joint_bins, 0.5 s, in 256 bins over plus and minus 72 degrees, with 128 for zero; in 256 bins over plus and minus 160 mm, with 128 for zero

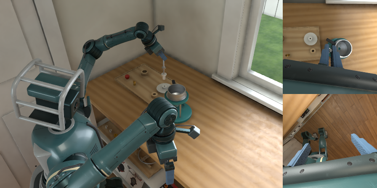R joints -6 142 33 82 -38 111 -159, 352 -327 391, 0 0 -100, 0 -100 0, 110. L joints 136 53 -106 84 94 -90 -141, 537 357 322, 51 10 -85, 19 -98 0, 7. Torso joints 256. Base. Camera 231 -828 1079, 11 77 -63, 98 -20 -7

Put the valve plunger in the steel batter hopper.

128 128 128 128 128 128 128 255 121 109 130 117 135 138 123 0 128 128 128 128
